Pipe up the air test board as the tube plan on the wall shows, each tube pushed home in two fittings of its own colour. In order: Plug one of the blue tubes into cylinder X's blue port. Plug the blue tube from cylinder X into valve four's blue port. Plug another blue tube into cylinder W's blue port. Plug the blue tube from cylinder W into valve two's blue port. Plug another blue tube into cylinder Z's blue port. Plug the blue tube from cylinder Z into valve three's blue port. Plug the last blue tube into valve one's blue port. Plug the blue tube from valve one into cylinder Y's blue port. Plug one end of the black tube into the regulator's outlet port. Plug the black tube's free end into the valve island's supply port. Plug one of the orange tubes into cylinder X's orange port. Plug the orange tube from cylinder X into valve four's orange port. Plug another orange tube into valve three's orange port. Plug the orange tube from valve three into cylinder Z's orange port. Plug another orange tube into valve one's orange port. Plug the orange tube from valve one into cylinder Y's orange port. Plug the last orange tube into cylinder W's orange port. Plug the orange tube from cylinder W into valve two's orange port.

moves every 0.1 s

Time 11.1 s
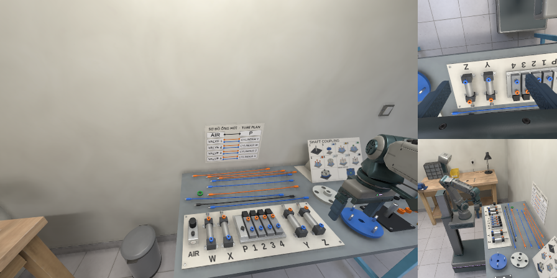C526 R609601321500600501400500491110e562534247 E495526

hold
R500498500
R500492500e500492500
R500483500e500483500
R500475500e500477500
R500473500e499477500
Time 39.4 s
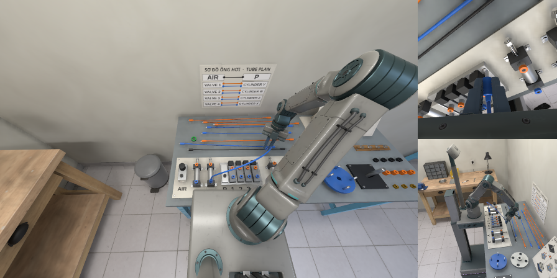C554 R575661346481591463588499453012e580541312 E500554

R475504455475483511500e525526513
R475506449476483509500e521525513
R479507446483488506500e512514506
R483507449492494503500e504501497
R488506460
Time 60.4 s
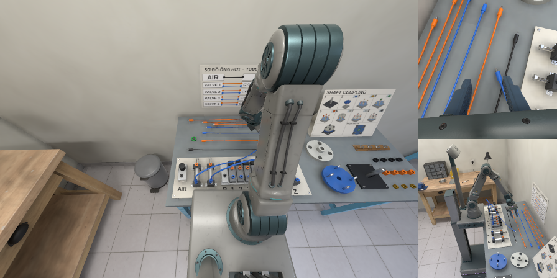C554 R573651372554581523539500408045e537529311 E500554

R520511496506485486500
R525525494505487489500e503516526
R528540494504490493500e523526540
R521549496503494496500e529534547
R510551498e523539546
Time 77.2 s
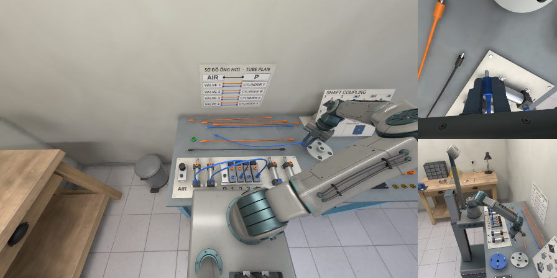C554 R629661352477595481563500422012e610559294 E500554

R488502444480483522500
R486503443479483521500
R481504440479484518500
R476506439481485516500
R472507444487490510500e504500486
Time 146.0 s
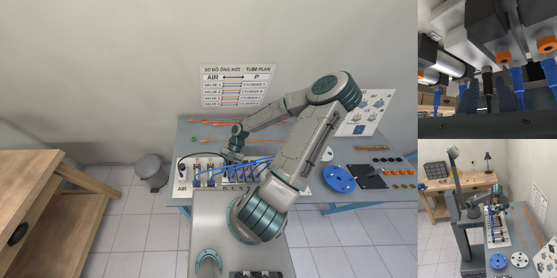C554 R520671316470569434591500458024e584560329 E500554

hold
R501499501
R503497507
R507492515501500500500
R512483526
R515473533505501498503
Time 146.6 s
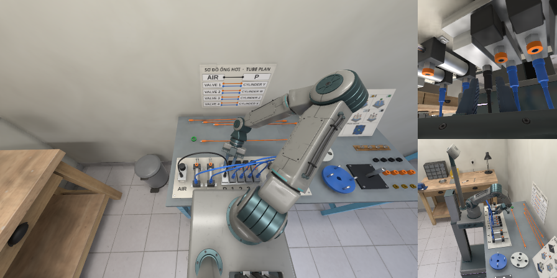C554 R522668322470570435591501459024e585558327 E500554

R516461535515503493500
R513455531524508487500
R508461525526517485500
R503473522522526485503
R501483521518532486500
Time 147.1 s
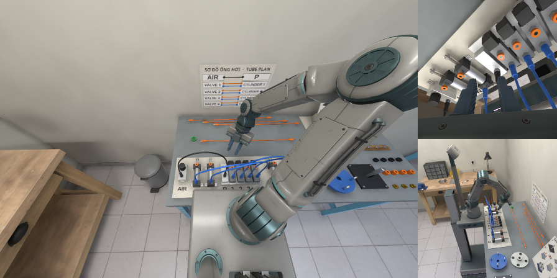C554 R528649338477593473576500435030e572532303 E500554

R499488520514535486500
R497492519511536486500
R495495521509536485500
R493498522506537486500
R491499522504538488503
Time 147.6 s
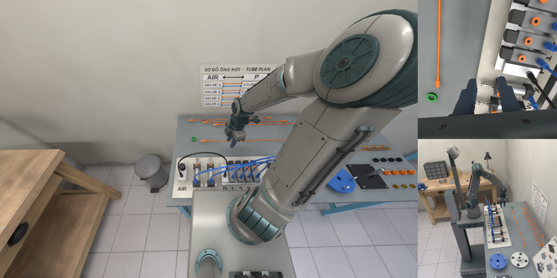C554 R526646348493600498524500403030e551522293 E500554

R491500523502539492500
R491501524501540494500
R490502525500541497500
R489502525500541499500
R489501524500540500500
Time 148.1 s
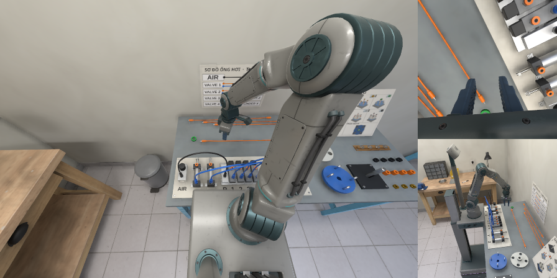C554 R521647360500600500456500410033e545525301 E500554

R488501524500540500503
R487501524500541500500
R487502524500541500504
R488502524499540500500
R487501523498540499505
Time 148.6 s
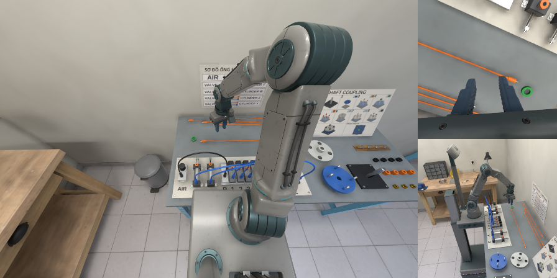C554 R514647372500600499409500459034e540529311 E500554

R485501521495540499500
R483502517492539499500
R482502513488538500500
R480503510486538501500
R477503506485537503500
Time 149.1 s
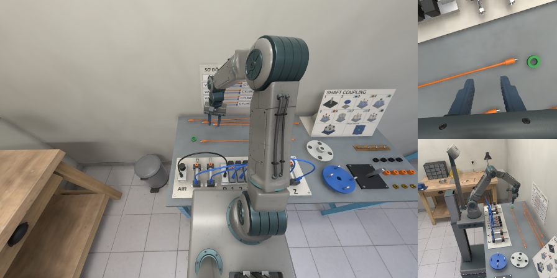C554 R505648379495598481403500525038e533537323 E500554

R475503502485537506503
R475504500486536508500
R477506499487537510500
R480509499488537511500
R483511499489536513500
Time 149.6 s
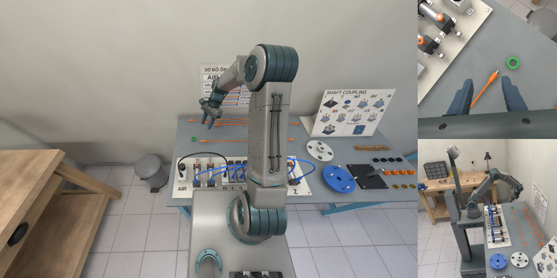C554 R494651379464589471437500578041e535543330 E500554

R487514500491536514500e526506506
R490519501493536516504
R494527502496537517500
R497535502497534515500
R500544501499524511500
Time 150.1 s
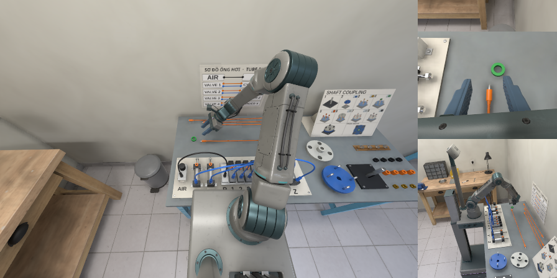C554 R490662380434574492488500599045e551549335 E500554

R500545501500513506500
R500536500
R500522500500502501500
hold
R501503500
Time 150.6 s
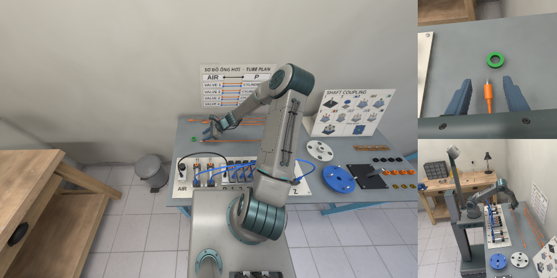C554 R490677380429570500501500600045e560561342 E500554

hold
hold
R500505500500499500477
R499512500
R499520499
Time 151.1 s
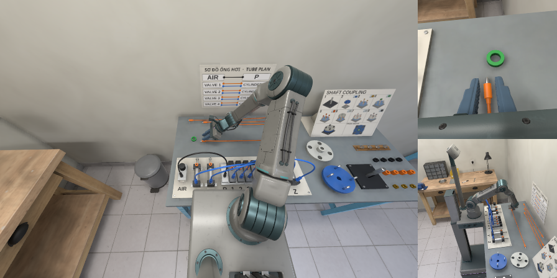C554 R490680380429570500500500600022e560563343 E500554

R499523499
R500521499
R500515500
R500508500
R500502500501500499478
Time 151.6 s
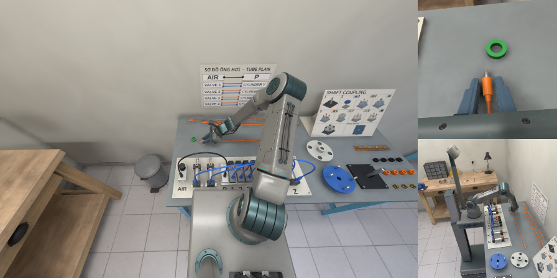C554 R490688380429570500500500600021e562570347 E500554

hold
R500500500500500500500
R500500500
hold
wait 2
R500498500
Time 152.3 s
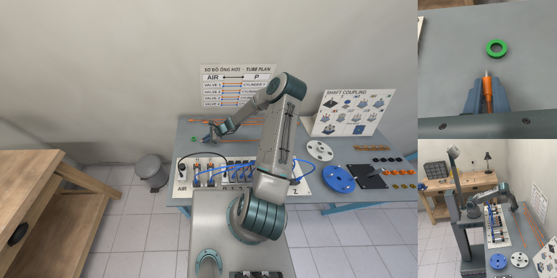C554 R490688380429570500500500600012e562570347 E500554

R500495500
R500490500
R500484500500500499500
R500471500500500495500
R500461499500499489500
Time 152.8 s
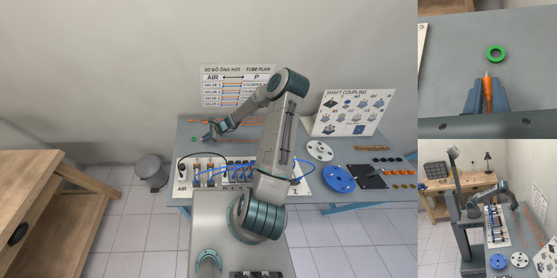C554 R490681380431572500500500600012e559563344 E500554

R499460497500499480500
R498465495500500473500
R498471492500502471500
R499476489500503471500e431468459
R500482486499508472500
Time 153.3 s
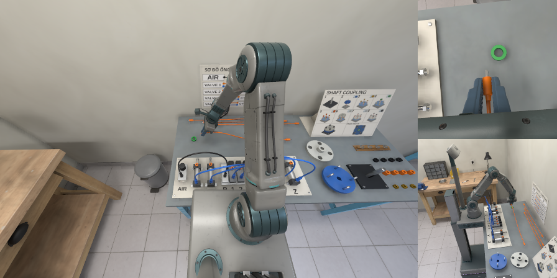C554 R489665377465594500501500600012e527540326 E500554

R499487484498514473500
R498491481497519473500
R499494478496521474500
R500497476494522475500
R501500473492522475500
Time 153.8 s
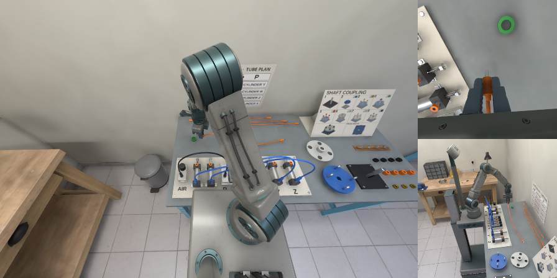C554 R489660367508600497531500595012e499538310 E500554

R501501472490522476500
R502502471488522477500
R505503471487522479500
R507503472485521480500
R509504471484522482500
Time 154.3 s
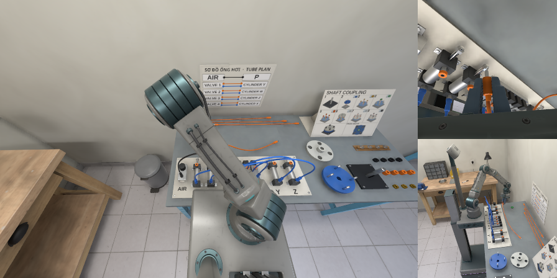C554 R491661352538587469564500577012e481549309 E500554

R512504470483523484500
R517506466487519488500
R523507462492511493500
R523506464496504497500
R517504475
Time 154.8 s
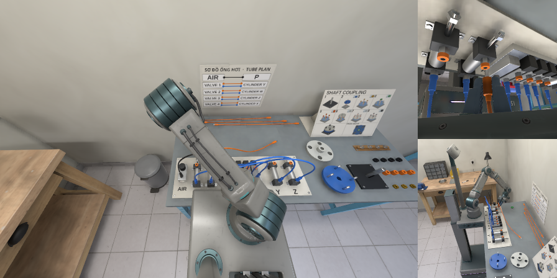C554 R499664335541571443581500558012e478555313 E500554

R509503487500500500500
hold
R501500499
hold
hold
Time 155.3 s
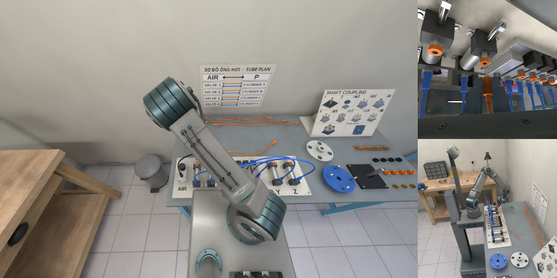C554 R502665332541571443581500558012e478553312 E500554

hold
hold
R500502499499500499500
R500504497498500499500
R500506497498500499500
R500505498498500499500
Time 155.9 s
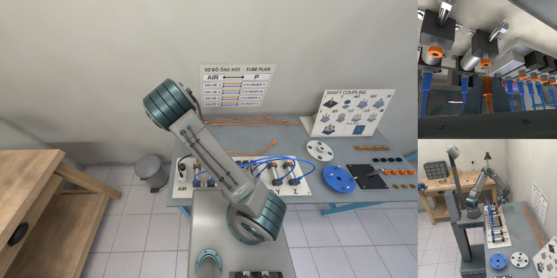C554 R502666331542570442581500558012e478555313 E500554

R500505500
R500504500
R500505500
R501507500
R500508500
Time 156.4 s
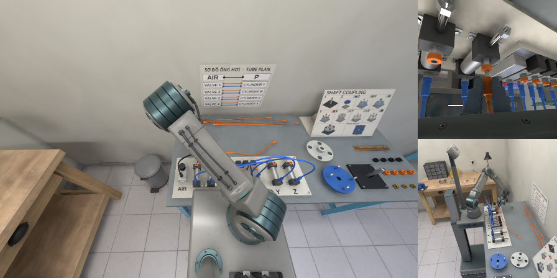C554 R501669331542569441581500558012e476558314 E500554

R500508500
R500510500
R501511499
R501513499
R501514498
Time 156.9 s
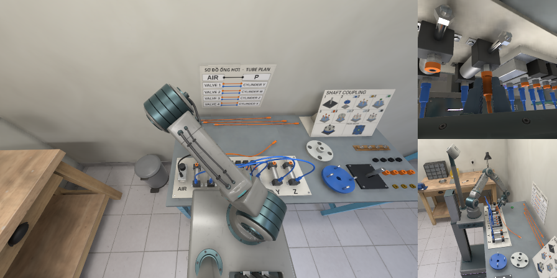C554 R502672331543568440581500558013e475560316 E500554

R501512498
R501511498
R501507499
R500503500
R500501500
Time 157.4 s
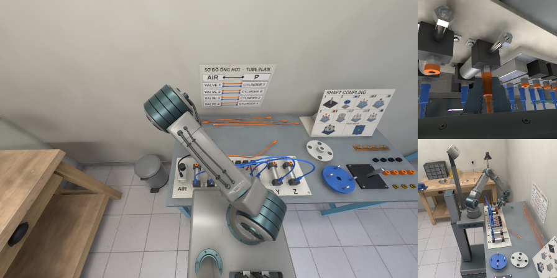C554 R502672331543567440581500558012e475561316 E500554

R500499501
hold
hold
hold
hold
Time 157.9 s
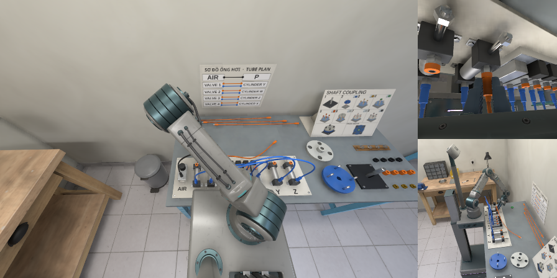C554 R502672331542568441581500558012e476560315 E500554

hold
R499499501501500500512
hold
hold
hold
R500499501
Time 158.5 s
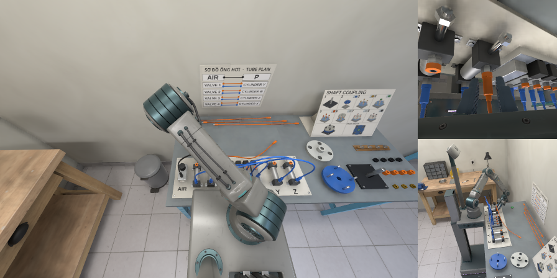C554 R501672331542569441581500558024e476559315 E500554

R496497506
R491492513
R484484523
R480472530501502501503
R479457532506507504500
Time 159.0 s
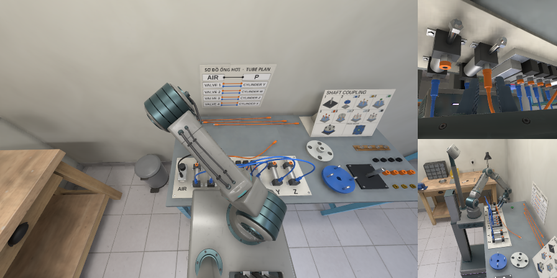C554 R497667338542569441581500558024e476559316 E500554

R488448530512513508504
R507454527519520511500
R529469525524524511500
R550486522527526510500
R563497519528525508504
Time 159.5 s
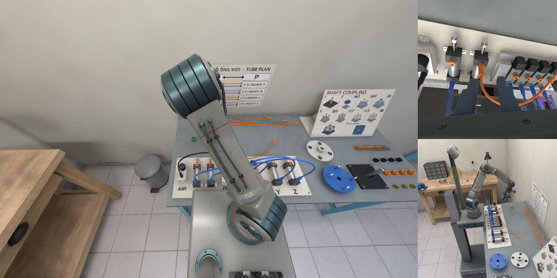C554 R502647353512591459596500528028e494539308 E500554

R570502517528525505500
R571503517526525502500
R572503517522525500500
R573503517517525498504
R574503517511525498500
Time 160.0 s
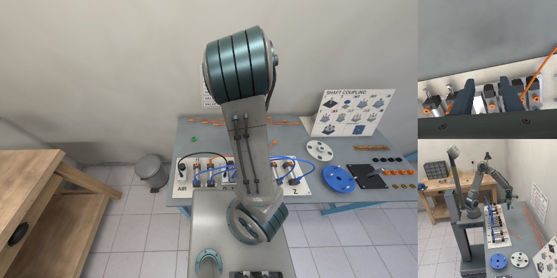C554 R538648362499600497599501484036e512529305 E500554

R574503516508526497500
R575503517511526495500
R575503517517526491504
R575503517521526487500e515505513
R569502515521524485500e515505512
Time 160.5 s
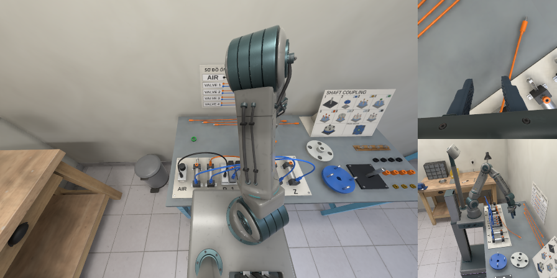C554 R575650370513597519582501442040e522532314 E500554

R550503512516517487500
R531503508511511490500
R521504506508507492500
R520504505507506492503
R521505505506506492500
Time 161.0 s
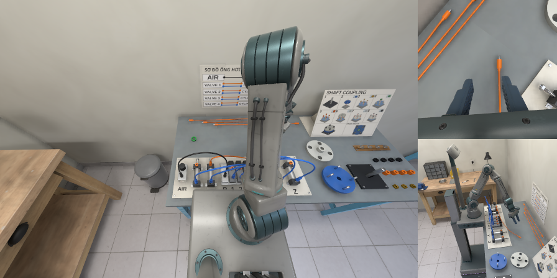C554 R593652374535588533568500426043e531533317 E500554

R521505504506507493500
R520509503506506493500
R518515503507504492500
R517520504507502492500
R515523506507501492500
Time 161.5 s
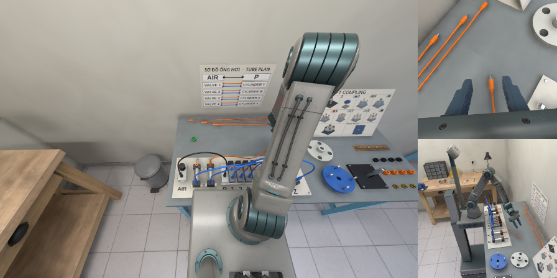C554 R603657376549578538561500421043e552534317 E500554

R514525506506501492503
R512533504505501494500e538528520
R507542502503500496500e548535519
R504540500e547533514
R501529500e534525508
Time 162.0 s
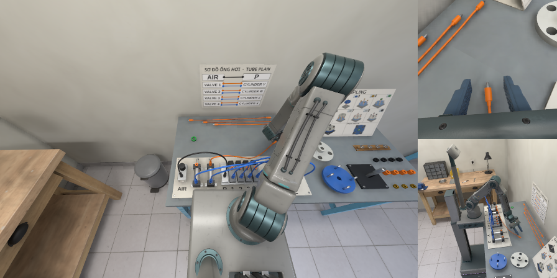C554 R608674377556571542560500420046e571548326 E500554

R499514500501500500500e520514503
hold
hold
hold
R500505500500500500476
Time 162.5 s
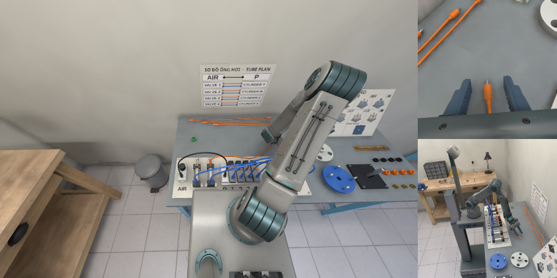C554 R608678377556571543560501420046e577552327 E500554

R500512500e511511503
R500520501e520519504
R500523501e524524504
R500520501e521522503
R499515500e517516501
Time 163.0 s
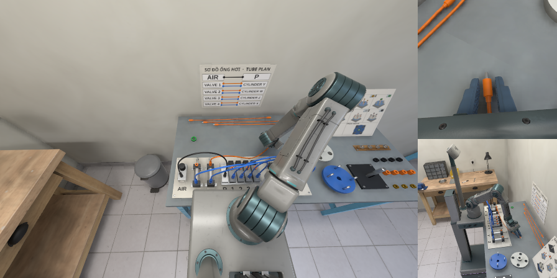C554 R608687378557571543560501420022e585560329 E500554

R500507500500499500500
R500503500500499500478
hold
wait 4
R500500500
R500499500
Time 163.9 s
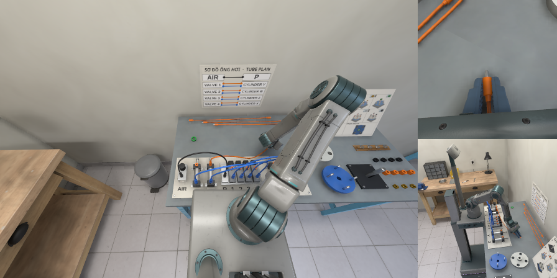C554 R608688378556571543560501420012e587563329 E500554

R500496500e505498495
R500491500e508495490
R500484499e504489487
R499473500498497502500
R499463499496494505500
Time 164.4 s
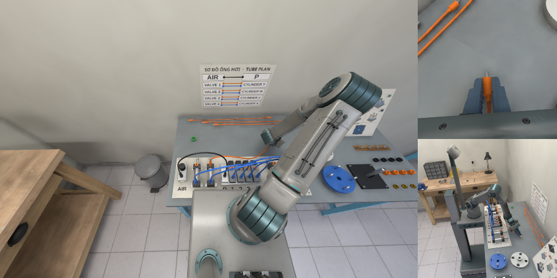C554 R607682378555571543561500421012e588558324 E500554

R497461498491488510500
R495466496487484513500e470455471
R493476497488485512500e468467483
R493486497491490508500
R494493496493494506500
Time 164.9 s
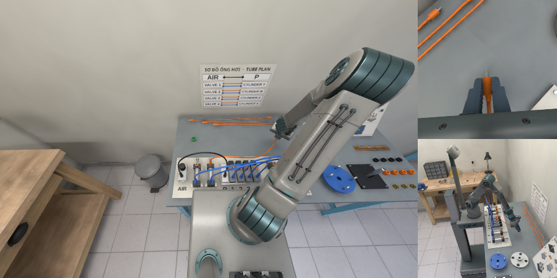C554 R605668376532587539577500436012e576540313 E500554

R496494497493495505500
R495494497493494505500
R494493497493494505500
R492491496492494506500e441503527
R490490494490495507500e445507525
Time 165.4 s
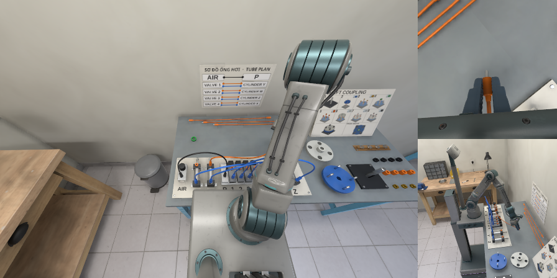C554 R602664374519593530583501445012e554538322 E500554

R488490492488495508500
R487492488486496508500
R481494483481498511500
R471496478476500514500
R464498473473502516500
